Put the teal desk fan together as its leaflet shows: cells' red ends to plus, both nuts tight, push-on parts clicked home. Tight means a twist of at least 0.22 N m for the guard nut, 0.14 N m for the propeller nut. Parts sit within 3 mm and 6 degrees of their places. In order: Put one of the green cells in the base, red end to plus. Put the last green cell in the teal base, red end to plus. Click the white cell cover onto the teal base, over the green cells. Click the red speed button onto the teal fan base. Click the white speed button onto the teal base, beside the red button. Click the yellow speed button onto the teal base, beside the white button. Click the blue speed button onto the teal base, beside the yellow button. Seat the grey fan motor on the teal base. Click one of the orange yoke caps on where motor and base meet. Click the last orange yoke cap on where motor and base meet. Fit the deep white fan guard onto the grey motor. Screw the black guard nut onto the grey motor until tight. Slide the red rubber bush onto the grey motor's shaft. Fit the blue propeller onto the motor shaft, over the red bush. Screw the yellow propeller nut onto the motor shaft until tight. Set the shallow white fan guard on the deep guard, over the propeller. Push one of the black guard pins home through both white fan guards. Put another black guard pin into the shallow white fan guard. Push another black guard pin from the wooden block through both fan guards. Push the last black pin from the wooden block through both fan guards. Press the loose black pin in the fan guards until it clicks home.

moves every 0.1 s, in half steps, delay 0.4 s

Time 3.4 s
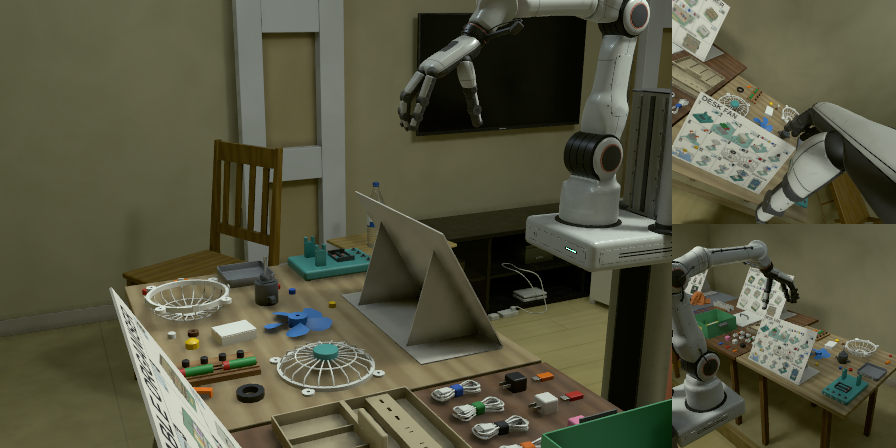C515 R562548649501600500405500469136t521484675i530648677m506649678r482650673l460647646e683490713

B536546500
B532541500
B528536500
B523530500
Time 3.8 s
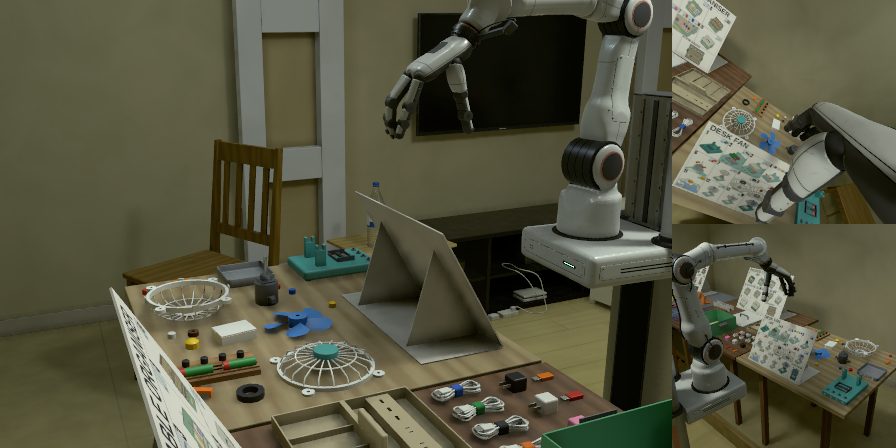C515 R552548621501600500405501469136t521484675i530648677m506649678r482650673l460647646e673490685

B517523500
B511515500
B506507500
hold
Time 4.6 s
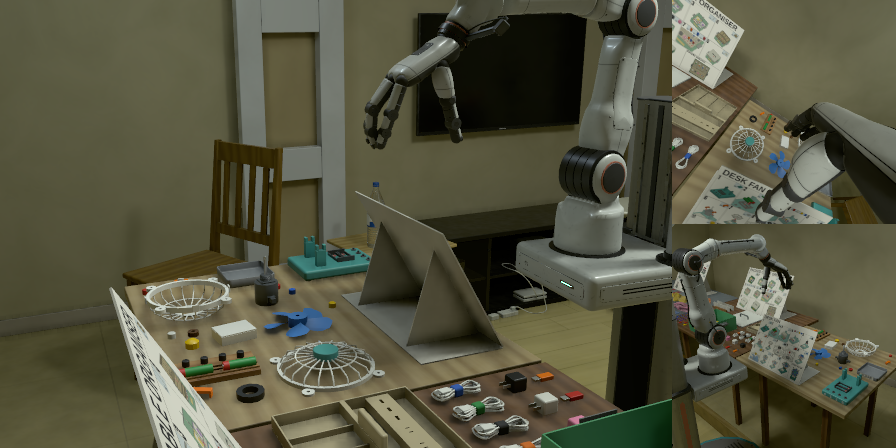C515 R541548591501600500405501469136t521484675i530648677m506649678r482650673l460647646e662490655

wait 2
Ri498500500m500488500r500497501
Ri496500500m500457491r500465500l501486506
Ri493500499m501426462r501423476l505444506
Ri494500499m503431441r503418439l510414476
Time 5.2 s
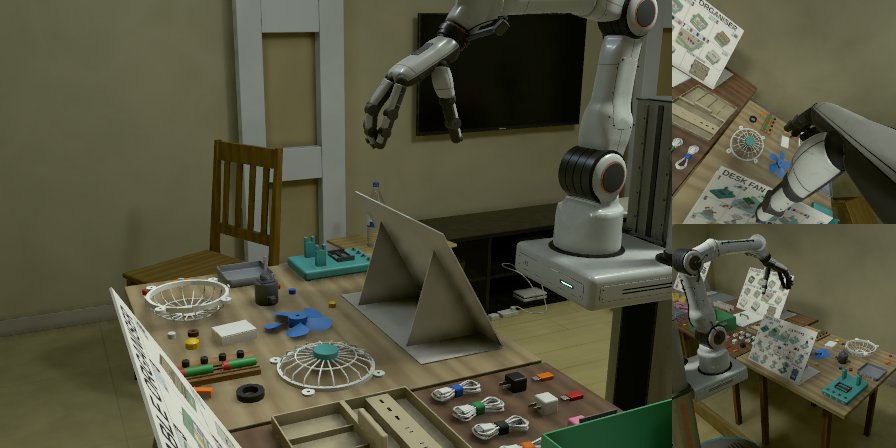C515 R541548591501600500405501469136t521484675i530648677m506649678r482650673l460647646e662490655

Rm505461441r504450425l508430440
Rm503488467r502485449l504467438
Rm500498488r501499480l501496464
Rm500500496r500501496l501500492
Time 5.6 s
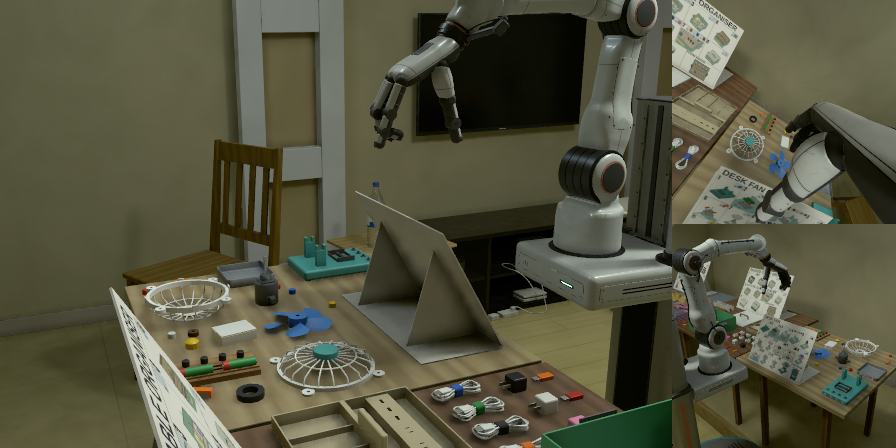C515 R541548591501600500405501469110t521485675i524648677m504585653r482587661l463607655e662490655

Rr500500498l501500497
Rr500500499l501501498
R500496502t500504501i499489502l500501497
R500488502t500509501i499483502l500501498
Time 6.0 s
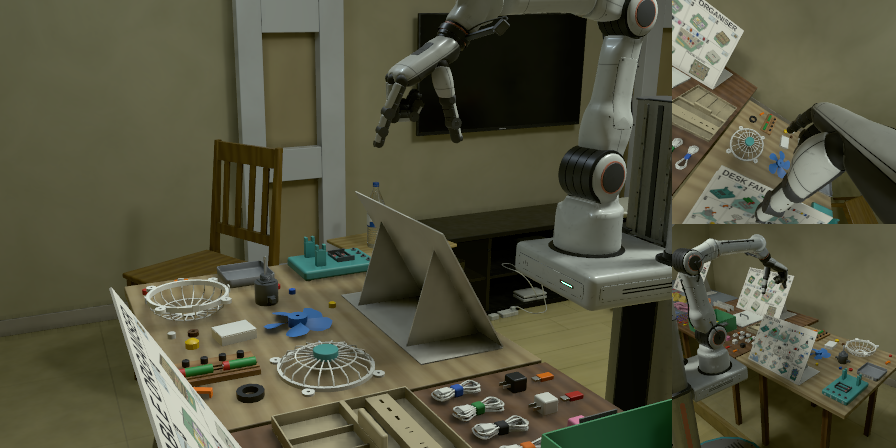C515 R541548591501600500405501469099t521484675i522648676m509562608r486557595l469554588e662490655

R498484500t500512501i500483501
R486494497t500513500i500487500
R470512494t500512500i500488500
R453538489t500513500i500487500
R439560484t500513500i500488500
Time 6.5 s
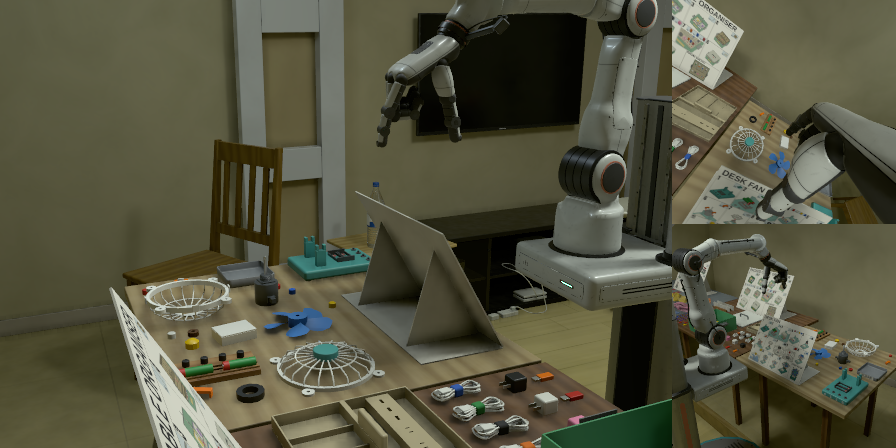C515 R541547591501600500405501469090t522489676i521638678m509562605r486557594l470555585e662490655

R429576481500498502500t500512500i500494500
R423582480t500511500i500497500
R423584480t500505500i501493500m500500499r500500499l501500499
R423584478t500499500i500499500m499500500r499500500l501500500
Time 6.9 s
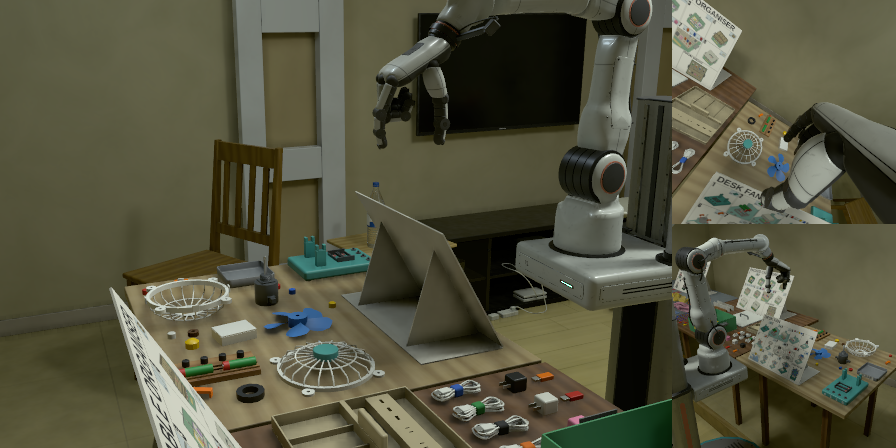C515 R535550589501600500405501469064t522505677i521620678m509562605r486557594l469555585e657489652

R425586479498498504500t499500500i500499500m500500501r500500501
R423586480t499502500i499503500m500500501r500500501
R423586480t500503500
R423584480
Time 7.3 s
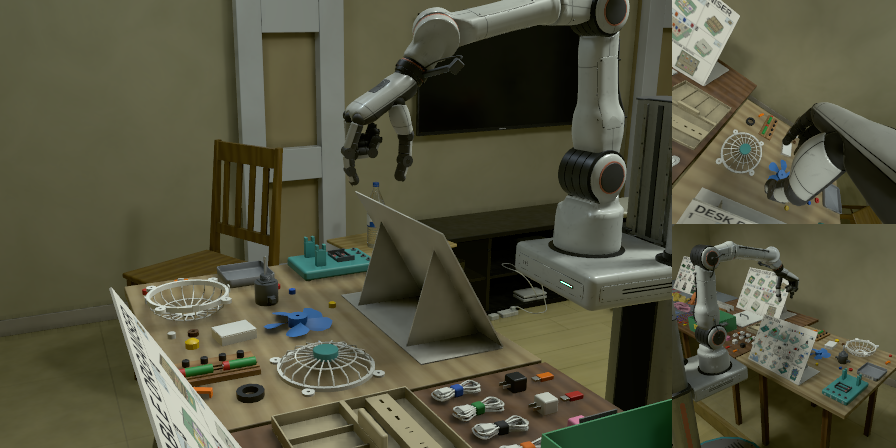C515 R519567585502600501405502468047t522519677i522612678m509562605r486557594l470555585e641489644

R423584480i500501500
R423584480498498506500
R423584478
R421582478
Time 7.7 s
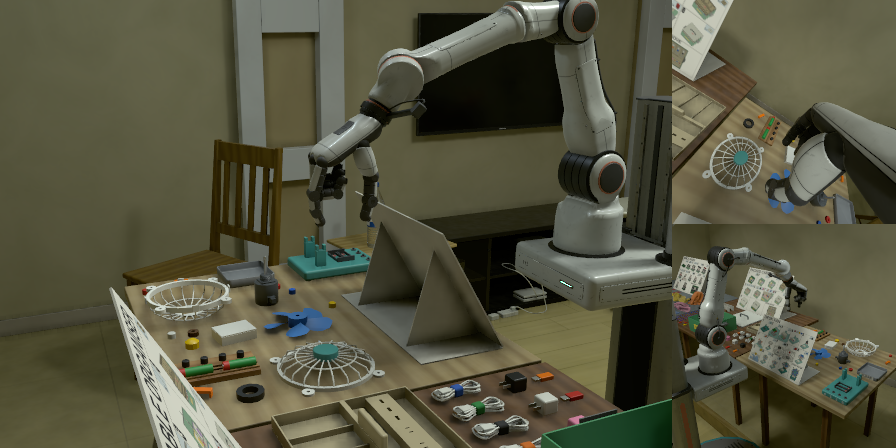C515 R502587580502600501406502467046t521519677i521612678m509562606r486557594l470555585e622493636

R419582478
R417580480
R417578480
R419574478498498506500
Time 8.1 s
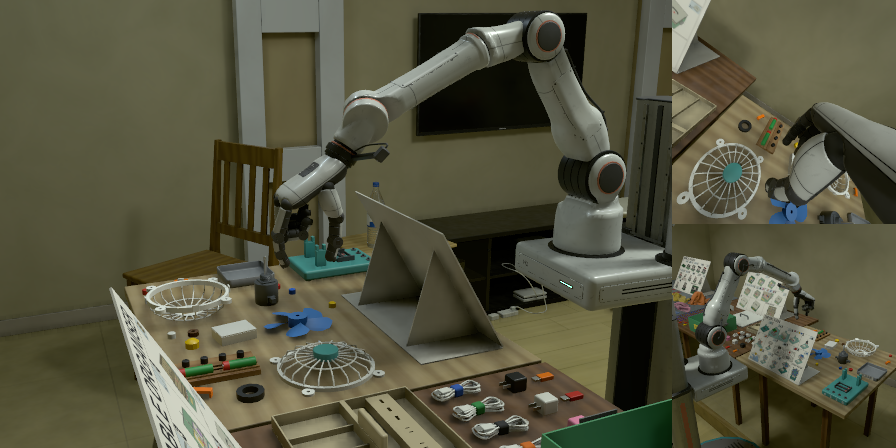C515 R485606575501600501406502466046t521520677i521613678m509562606r486557594l470555585e603503629

R427566481
R439554484
R459534489
R474518492
